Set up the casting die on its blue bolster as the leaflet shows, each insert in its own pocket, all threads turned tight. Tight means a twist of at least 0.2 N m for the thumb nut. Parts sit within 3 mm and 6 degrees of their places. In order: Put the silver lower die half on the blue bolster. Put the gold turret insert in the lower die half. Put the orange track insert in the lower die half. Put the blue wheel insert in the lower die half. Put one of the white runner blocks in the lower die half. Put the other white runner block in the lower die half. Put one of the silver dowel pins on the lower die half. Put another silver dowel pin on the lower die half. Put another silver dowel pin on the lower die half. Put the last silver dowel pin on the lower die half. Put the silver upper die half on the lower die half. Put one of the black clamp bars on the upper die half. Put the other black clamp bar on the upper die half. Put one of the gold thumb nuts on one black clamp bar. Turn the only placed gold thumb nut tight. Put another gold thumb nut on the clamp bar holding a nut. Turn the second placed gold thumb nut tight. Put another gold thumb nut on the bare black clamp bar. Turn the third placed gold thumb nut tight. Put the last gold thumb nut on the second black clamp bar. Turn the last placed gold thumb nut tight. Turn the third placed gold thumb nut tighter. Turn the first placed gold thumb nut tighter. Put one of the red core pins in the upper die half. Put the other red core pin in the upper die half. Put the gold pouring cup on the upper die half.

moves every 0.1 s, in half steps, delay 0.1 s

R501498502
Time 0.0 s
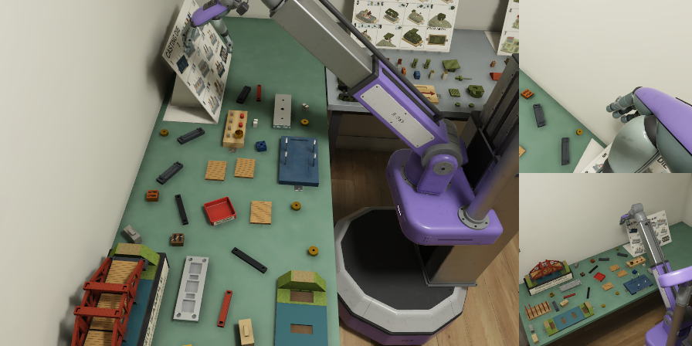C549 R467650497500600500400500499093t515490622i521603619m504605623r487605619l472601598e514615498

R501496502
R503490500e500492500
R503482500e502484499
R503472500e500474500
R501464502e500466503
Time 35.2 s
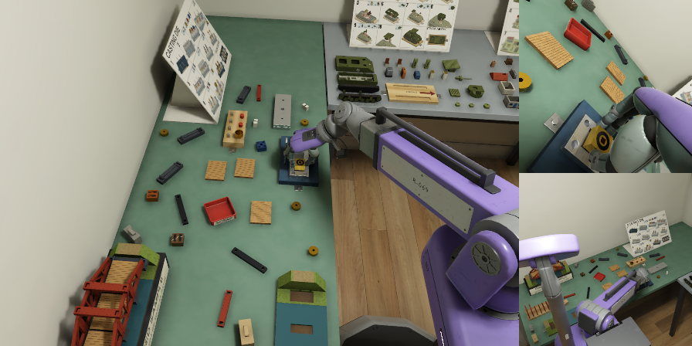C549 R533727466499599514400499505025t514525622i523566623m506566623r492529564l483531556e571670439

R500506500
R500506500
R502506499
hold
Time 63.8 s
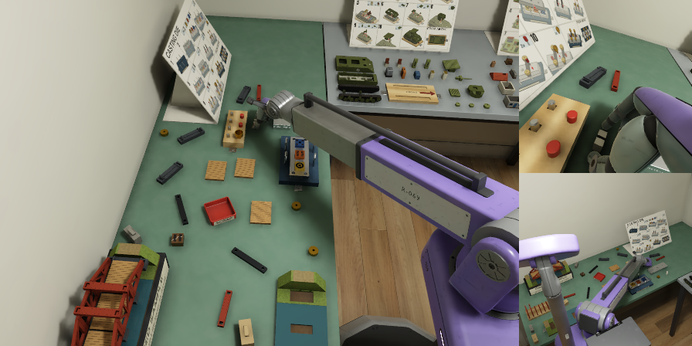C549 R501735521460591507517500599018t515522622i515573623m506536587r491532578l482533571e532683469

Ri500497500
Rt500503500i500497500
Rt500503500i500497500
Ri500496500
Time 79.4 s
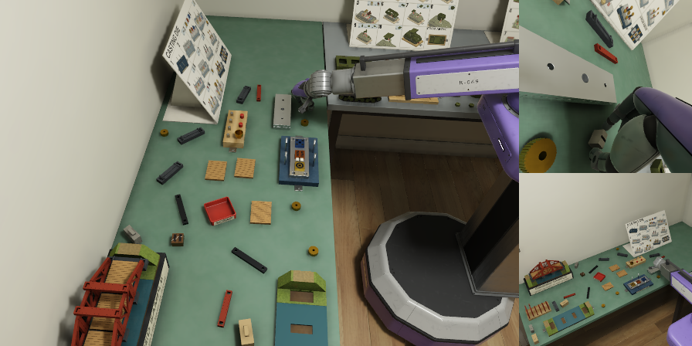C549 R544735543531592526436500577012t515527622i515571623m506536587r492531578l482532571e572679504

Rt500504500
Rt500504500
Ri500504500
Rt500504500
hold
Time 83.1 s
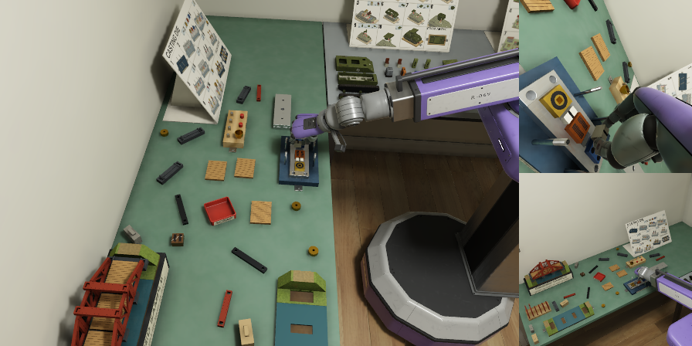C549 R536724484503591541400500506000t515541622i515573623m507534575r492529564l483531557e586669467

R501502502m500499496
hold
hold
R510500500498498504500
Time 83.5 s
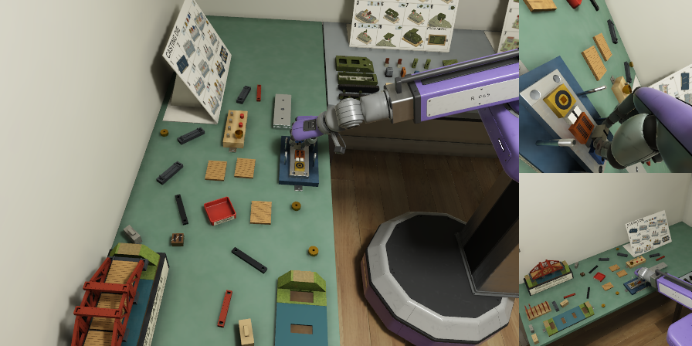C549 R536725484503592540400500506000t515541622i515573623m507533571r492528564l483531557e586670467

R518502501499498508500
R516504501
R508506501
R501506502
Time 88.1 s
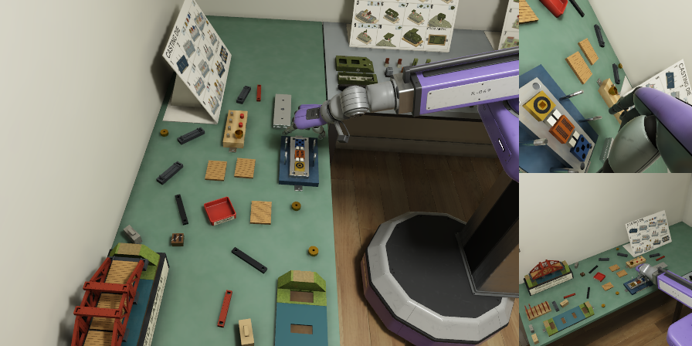C549 R536716485500592538400496509062t515492622i516603619m506536587r491531578l482532570e587663468

R407518559482550503500t500509498i500491501
R394520566479556505500t500511490i500490494
R386522572479562508500t500511487i500489488
R385522573481564511500t500509488i501489485
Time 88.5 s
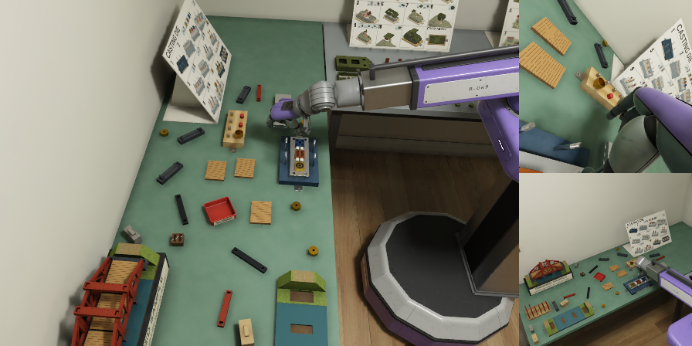C549 R518720496509597524409498541042t515506619i515590620m506536587r491531578l482532570e565665475

R386522574483564515500t501509492i502490489
R391522571483562517500t502509494i502490494
R400522567485556516500t502510496i502490498
R414522556489548516500t501510498
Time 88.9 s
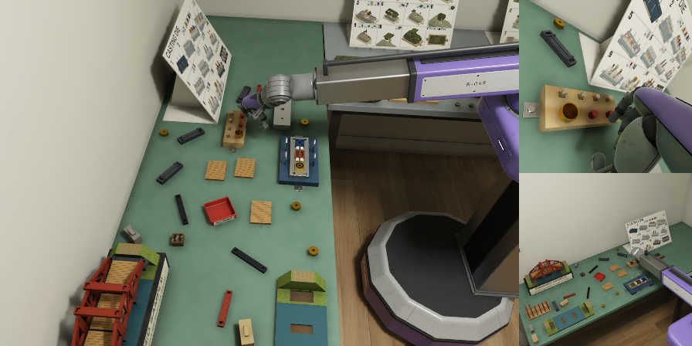C549 R498724508509599510431499572025t516517607i516578606m506536587r491531578l482532570e537669485

R435520543494538512500t500504499i500495500
R454518529497528510500t500503500i500496500
R475510516498514507500
R492502506500506503500t500502500
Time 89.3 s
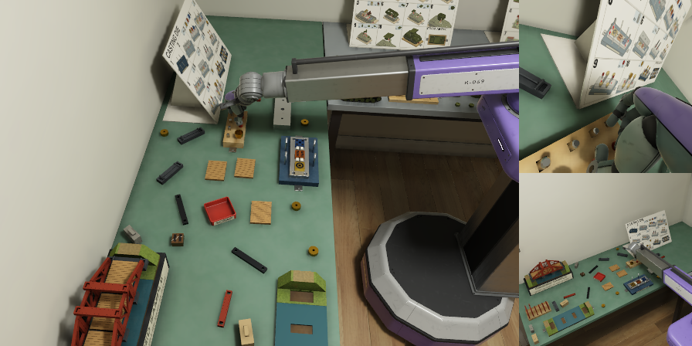C549 R481729518501600500458500591011t517526604i518569605m506536587r491531578l482532570e520674491

R501498502t500500499
Rt500501499i500497499m500500499r500500498l501500499
Rt501500500i500499500m501500500r500500499l500500501
R503504500l500500501
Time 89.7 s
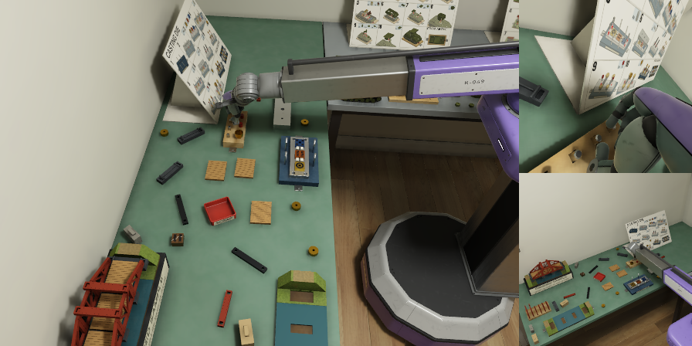C549 R480730519500600500461500592008t517528604i518566605m506536586r491531578l482532570e519674492

R503518500t500501500m500500501
R503526500
R500524500
R500514500
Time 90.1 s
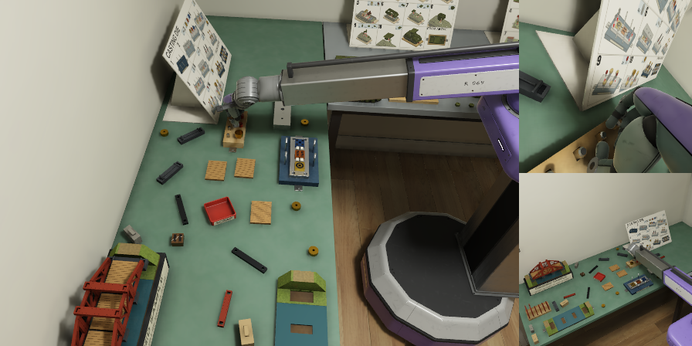C549 R480733519500600500461500592007t518529604i518566605m506536587r491531578l481532570e519677492

hold
R503500500
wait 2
Rt500503501i500497500
Rt500505500i500496499
Ri500496499
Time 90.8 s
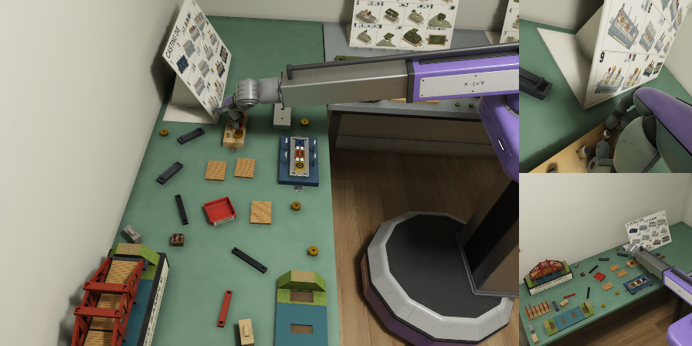C549 R480735519500600500461500592006t517529604i518565605m506536587r491531578l481532570e519679492

Ri501496500
Rt500502500i501496500
Ri501496500
Rt500502500i500496499
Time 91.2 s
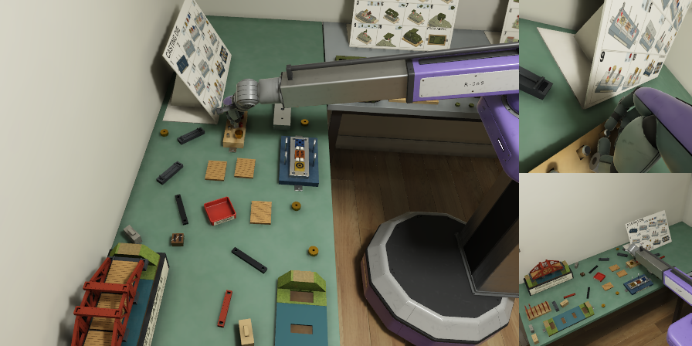C549 R480735519500600500461500592000t517534604i519560604m506536587r491531578l481532570e519679492

Rt500503500i500495499
Rt500501500i500499500
Rt500501499i500498499m500499498r500499498l501500498
R503494500m500498496r500499496l502499497
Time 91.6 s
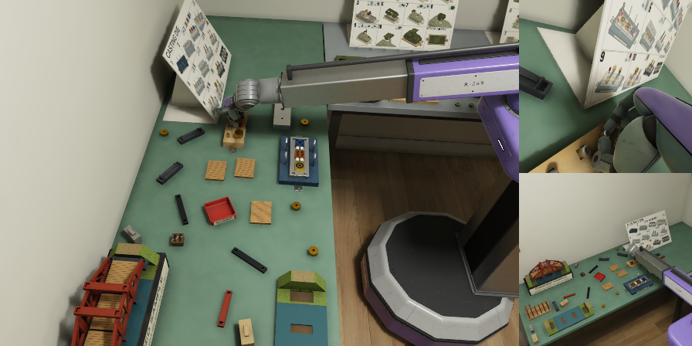C549 R480735519500600500461500592000t517536604i519557604m506536587r491531578l481532570e519679492

R503488500t501503498i501497498m500498496l502499496
R501482502m500498496r500499496l501499497
R501480502t500502499m500499496r500499496l501500497
R504476499500498500500r500499496
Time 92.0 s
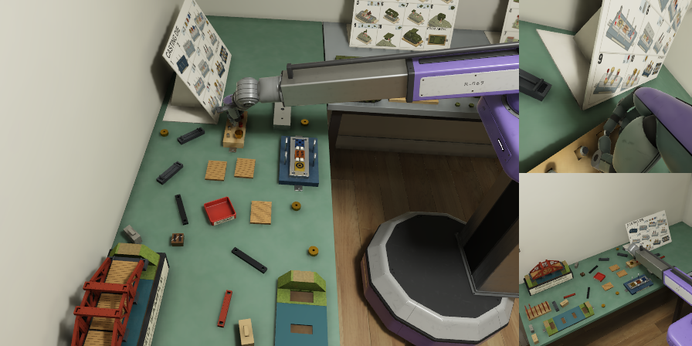C549 R480733519500600500461500592000t518536604i519557604m506534583r492530575l483531566e519677492

R512468496500492500500
R530466487500476500500m500500498r500500497
R555472480500454500500
R579484472500432500500
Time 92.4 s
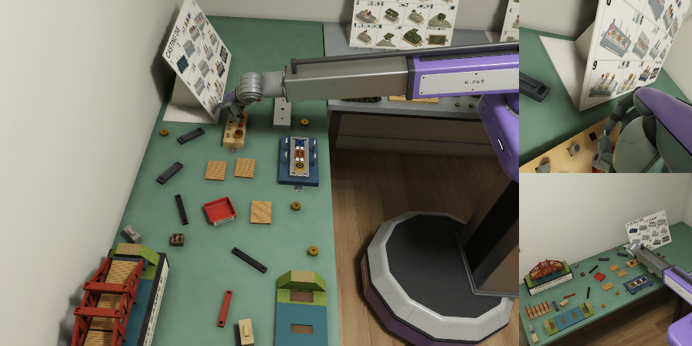C549 R482728518500600500455500589000t518537604i520557604m506534580r492529572l483531564e522673492

R598492465498416501500
R609496459498406501500
R617498456498400501500
R615500457498400501500
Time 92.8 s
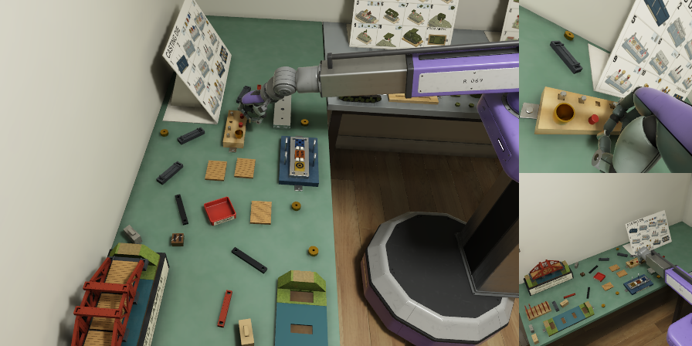C549 R499726511500600500416500554000t518537604i520557604m506534579r492530571l483531564e549670495

R612500460498404501500
R600502463498412501500
R588504467497422500500
R567508473497438500500
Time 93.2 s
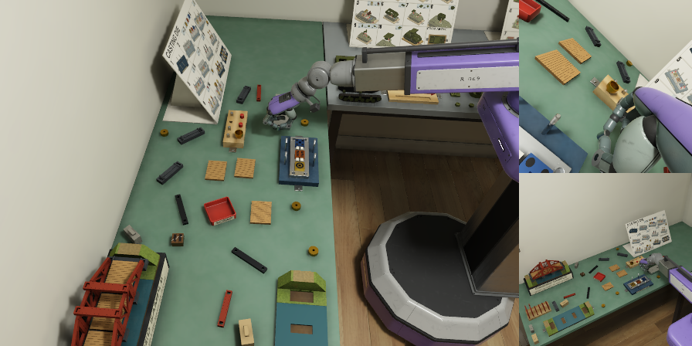C549 R521727503499600501400500493000t518537604i520557604m506534579r492530571l483531564e572670501

R547512480497456500500
R527512490497474500500
R515510497
R504506499
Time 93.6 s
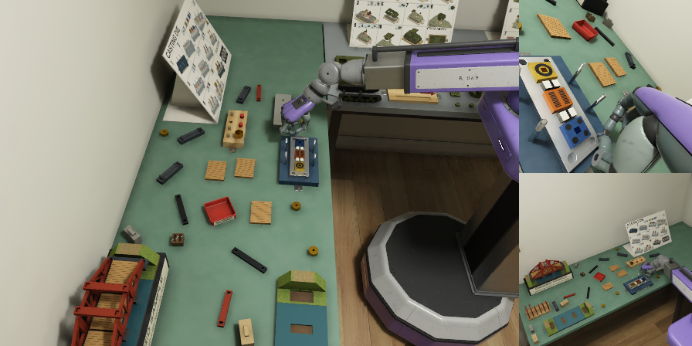C549 R531729499499600501408499461000t518537604i520557604m506534579r492530571l483531564e579672505

R501504502499500498500
hold
hold
R502498499
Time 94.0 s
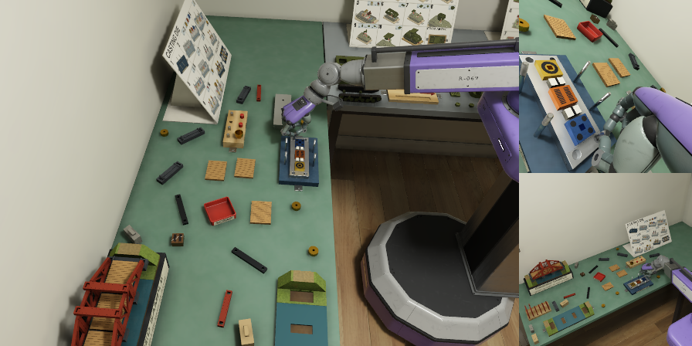C549 R531730499500600500408500460000t518537604i520557604m506534579r492530571l483531564e578673506

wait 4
R502498499
hold
hold
hold
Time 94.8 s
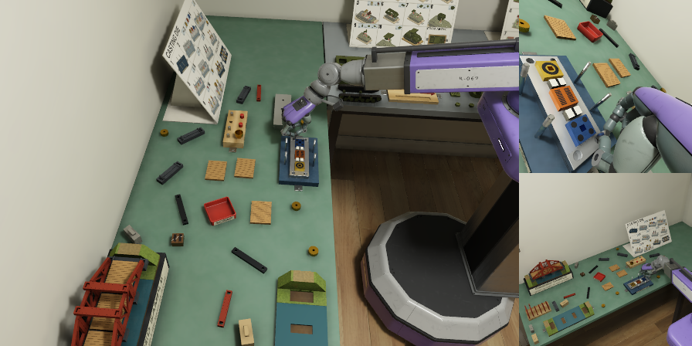C549 R531730498500600500408500460000t518537604i520557604m506534579r492530571l483531564e578672505

R500502503500500497500
R501504504
R501506504
R501506502
R500506500
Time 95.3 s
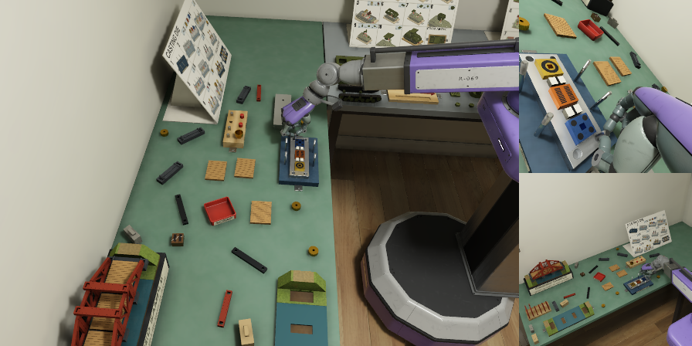C549 R531730499501600500408501460000t518537604i520557604m506534579r492530571l483531564e578673506

R502504499
R503504500
R501504502
R501506502
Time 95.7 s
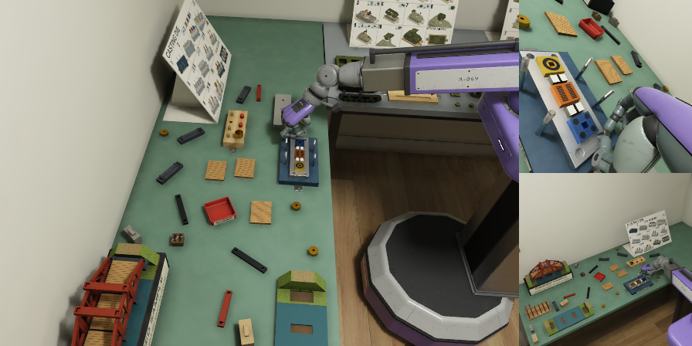C549 R531732498501600500408501460000t518537604i520557604m506534579r492530571l483531564e578674506

hold
R500502500
hold
hold
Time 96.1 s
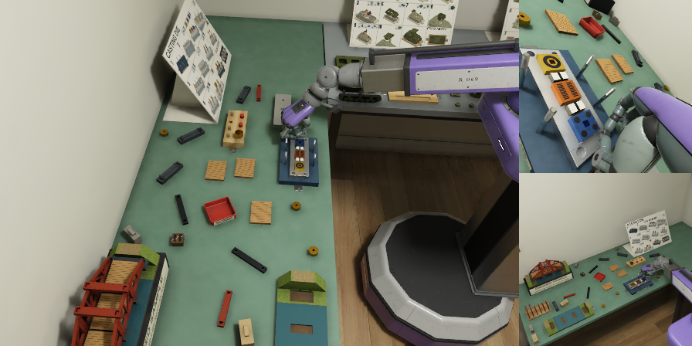C549 R531733499501600500408501460000t518537604i520558604m506534579r492530571l483531564e578675506

R503498500
hold
hold
Ri500498499r500500499l501500500
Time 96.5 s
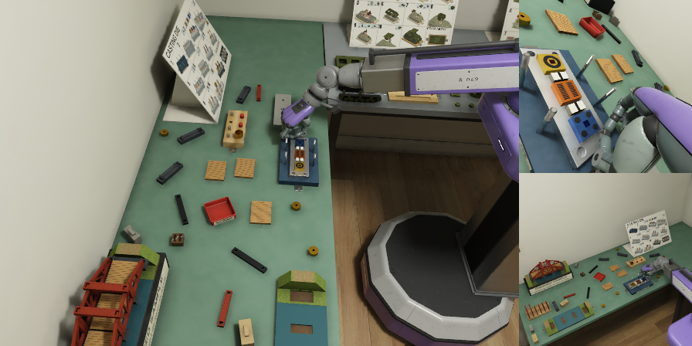C549 R531733499501600500408501460000t518537604i520558604m506534579r492530571l483531564e578675506

Ri500499500l501500500
Rt500499500i500501500r499500500l500500501
Rr499500500l500500501
Rt500498500i500501500r500500499
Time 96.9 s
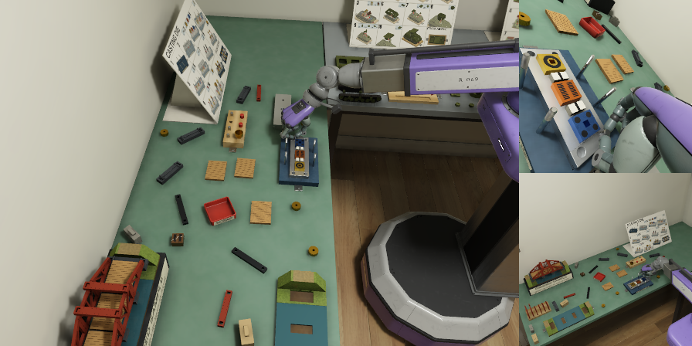C549 R531733499501600500408501460000t518537604i519558604m506534579r492530571l483531563e578675506

Rr501500500
Rt500496500i500503500l501500500
Rt500494501i499507501m500501503r500500502l500501502
Rm500501504r499501503
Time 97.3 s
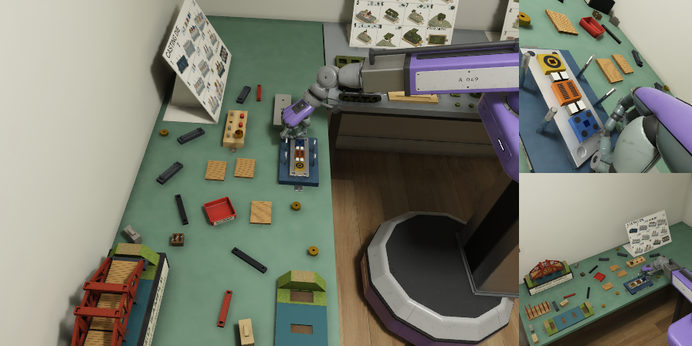C549 R531733499501600500408501460000t518534604i519560604m506534579r492530572l482531564e578675506

Rt500497500i499504501m500502506l500501502
R498496501m500501503r499501503l500501502
R494484505500506500500m500501503r500501503l500501502
R484472512500514500500m500501503l500501502
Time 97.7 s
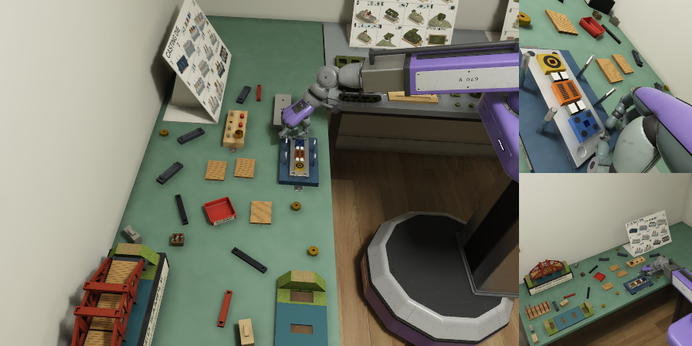C549 R531733499501600500408501460006t518529604i518566605m506535584r491531575l482532566e578675506

R457474527500536500500r500500502l500500504
R426486545500562500500r500500501
R397494559500584500500
R380496569501598502500
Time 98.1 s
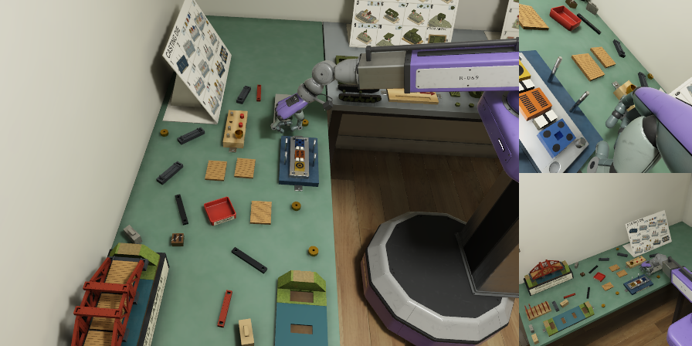C549 R523729503502600499402502482007t518529604i518566605m506536586r491531578l482532570e572672505

R372498572502604503500
R372498572504604502500
R380498569504598502500
R392498562504588502500
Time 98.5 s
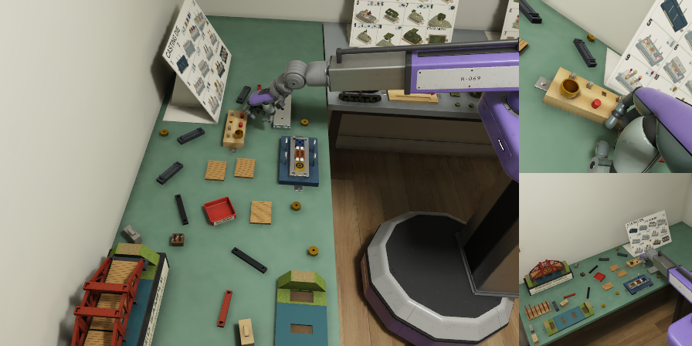C549 R500729517502600498411502546007t518529604i518566605m506536587r491531578l482532570e549672503

R417502549504570502500
R440504537504552502500
R468502521504530502500
hold
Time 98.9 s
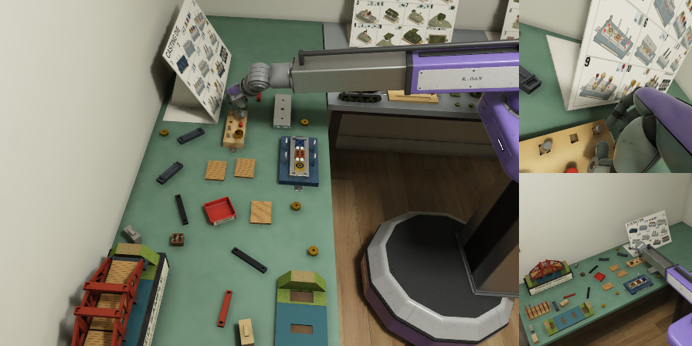C549 R482729527500600499444501583007t518529604i518566605m506536587r491531578l482532570e525674502

R500498503
hold
hold
hold
R502512499
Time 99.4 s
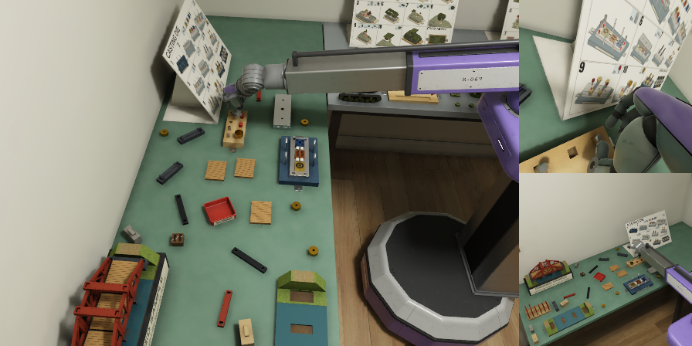C549 R480730528500600500449500586007t518529604i518566605m506536587r491531578l482532570e522674502

R502524499499502498500
R502528499
R503518500
R503508500
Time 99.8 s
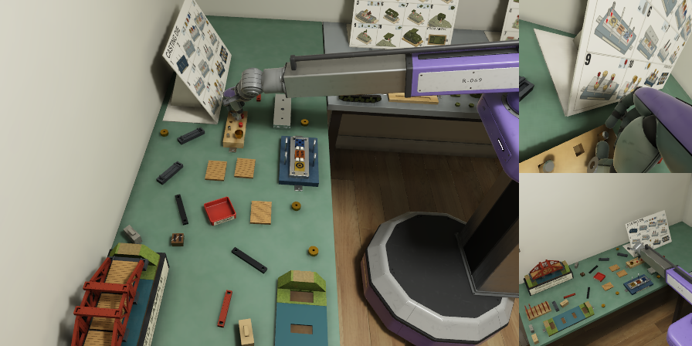C549 R480734528500600499449501586007t518529604i518566605m506536587r491531578l482532570e522677502

hold
Ri499500500
R503500500
hold
Rt500504500i500497500
Rt500505500i501496500
Ri501496500
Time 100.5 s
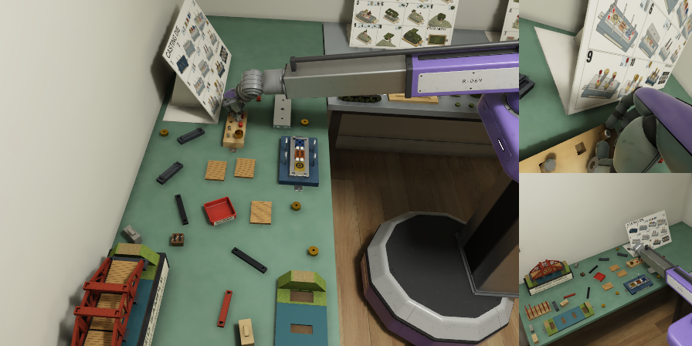C549 R480735528500600500449500586006t518529604i518566605m506536587r491531578l482532570e522679502

Rt500503500i501496500
Ri500496499
Rt500502500i500496499
Rt500502500i500496499
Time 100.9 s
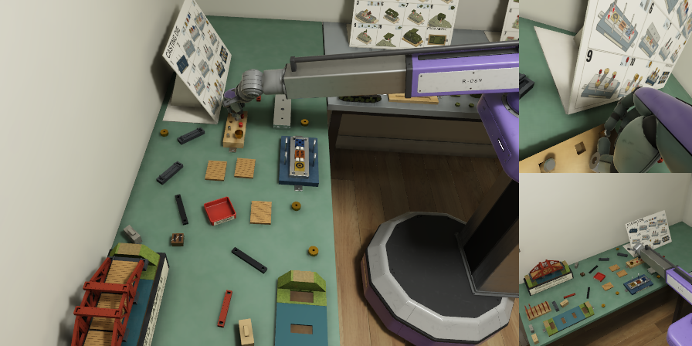C549 R480735528500600499449501586000t518535604i519560604m506536587r491531578l482532570e522679502

Rt500503500i500498500
Rt500500499r500500499
Rt500500498i500498499m500499497r500499496l501500498
R501494502t500502498i500497498m500498496l501499496
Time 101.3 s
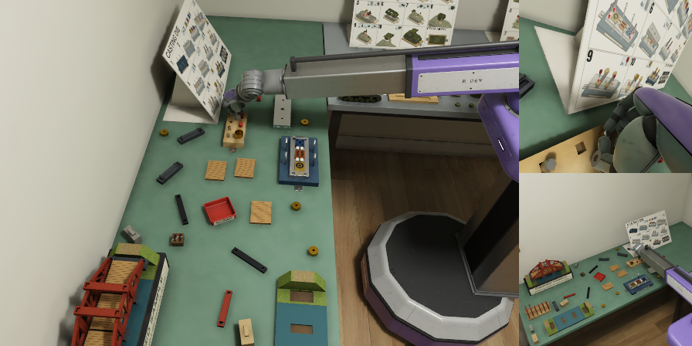C549 R480735528500600499449501586000t518536604i519558604m506536587r491531578l482532570e522679502

R503488500m500498496r500499496
R503482500m500498496r500499496l501500497
R502480499m500499496r500499496l501500497
R506476498
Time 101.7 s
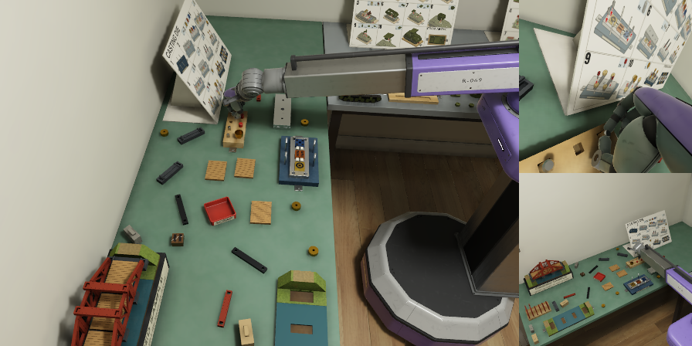C549 R481733528500600499449501586000t518536603i519558603m507534582r492530574l482531566e522677502

R514468495500496500500m500500498r500500497
R529464486500492500500
R549464476500488500500
R571470465500482500500
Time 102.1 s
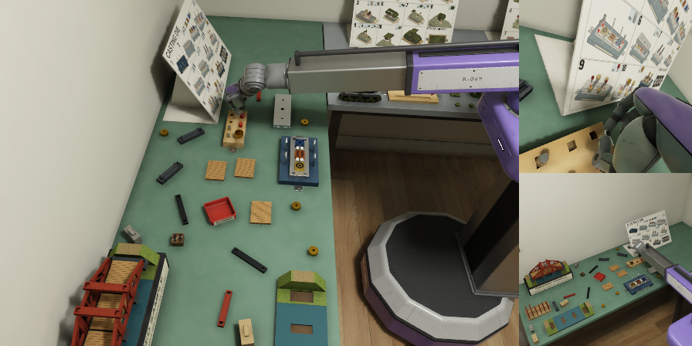C549 R483728527500600500447501585000t518537603i519558604m507534579r492530571l483531564e525673501

R591478458500478500500
R605486450500474500500
R614490446500472500500
R616494444499472498500
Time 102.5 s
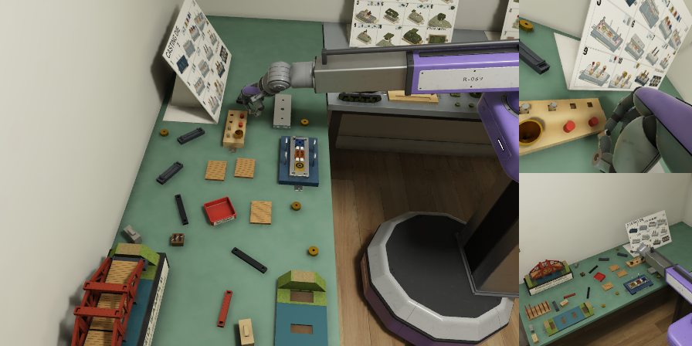C549 R496724520500600500438500578000t518537603i519558604m507534579r492530571l483531563e544668495

R617498443499472498500
R616502444499472498500
R610506446499472498500
R597510453497474500500
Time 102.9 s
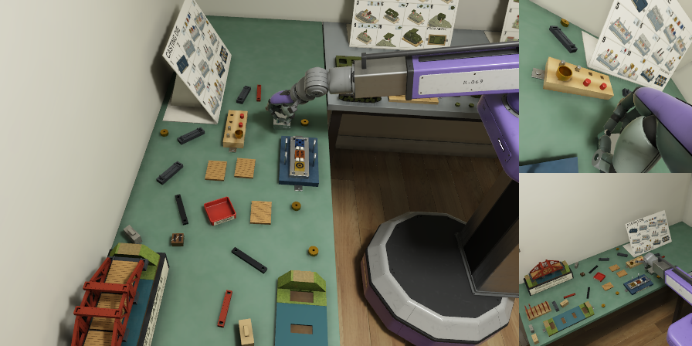C549 R522723507500600500422500563000t518537603i519558604m507534579r492530571l483531563e570667489

R583514461497478500500
R563520471499484498500
R540522480499490498500t501500500m500500499
R522522489
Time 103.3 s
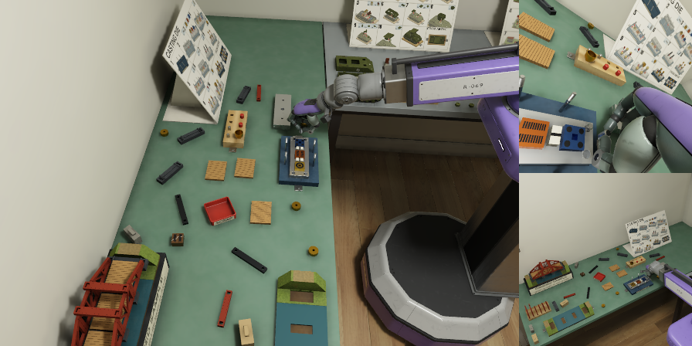C549 R538726499500600500414500550000t518537603i519558604m507534579r492530571l483531563e588669485

R508514497
hold
R501502502
hold
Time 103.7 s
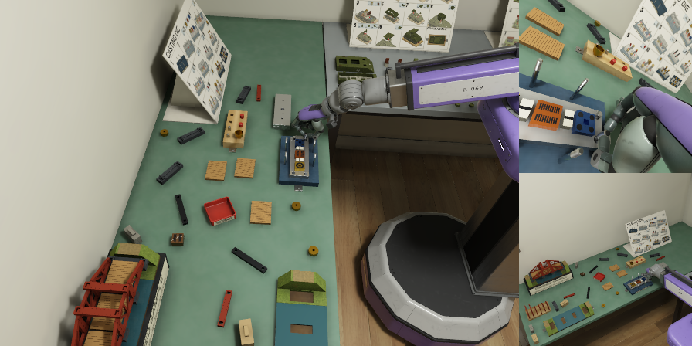C549 R541729497501600500413501549000t519536604i519558604m507534578r492530571l483531563e590671484

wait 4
R501498502
hold
hold
R502502503500500497500
R502506503t499501499i501497498
R501508502500500497500
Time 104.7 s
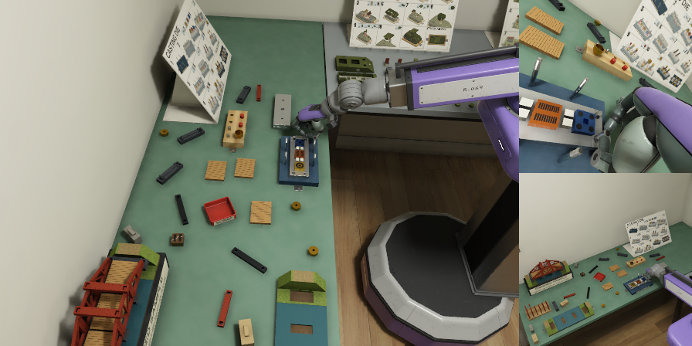C549 R541729498501600500413501549000t519536604i519558604m507534578r492530571l483531563e590671484

R501506502
R501504502
R501504502
R500506500
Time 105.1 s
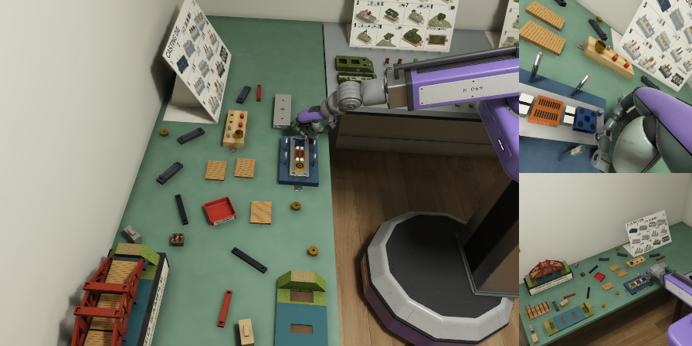C549 R541731498503600500413502549000t518537604i519558603m507534578r492530571l483531563e590672484

R500506500
R501504502
R501504502
hold
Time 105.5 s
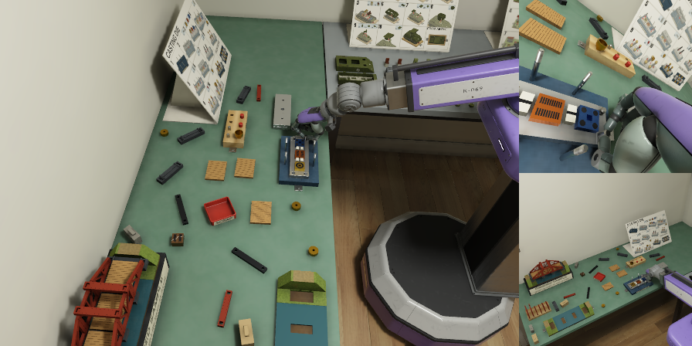C549 R541732498503600500413502549000t518537604i519558603m507534578r492530571l483531563e589673484

hold
hold
Ri500498499
Ri500499500
